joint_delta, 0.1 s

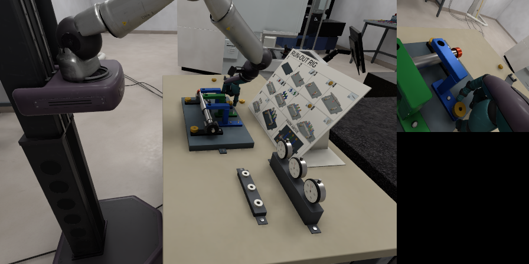R joints 14 64 24 71 14 62 -119, 579 91 913, -1 -1 -100, -34 94 -1, 16, tips 6 25 125, 24 68 126, 7 44 75, -9 40 68, -20 39 62. Torso joints 775. Base. Camera 241 -739 1331, 20 81 -55, 98 -22 4

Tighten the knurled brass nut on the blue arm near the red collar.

R500500500500500500500488t493510500i506491499m500500500r500500499l500500500 B500500500
